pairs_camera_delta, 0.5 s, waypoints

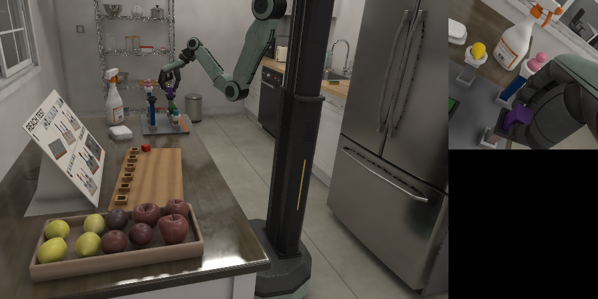R -292 -323 1737, -10 93 35, -99 -4 -17, 21, tips 19 33 149, 31 71 151, 8 75 149, -13 52 67. Base. Camera 1462, 4 -92 -39

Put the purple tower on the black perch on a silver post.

position x=+0 y=+1 z=+0 grip=+4 thumb thumb_x=+0 thumb_y=-3 thumb_z=+0 index index_x=+0 index_y=+1 index_z=+0 middle middle_x=+0 middle_y=+2 middle_z=+0 ring ring_x=+0 ring_y=+0 ring_z=+0 | base forward=+0 left=+0 turn_left=+0.0
